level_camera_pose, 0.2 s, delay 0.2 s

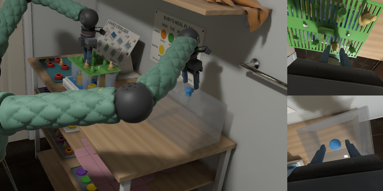R 262 554 1353, 22 97 14, 53 0 -85, 64. L -220 582 1597, -1 100 0, 52 0 -86, 30. Camera 798, 4 42 90, 99 -10 0
R566639588522597514553500415064 L445645649499600500552500414030

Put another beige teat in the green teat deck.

L445637650
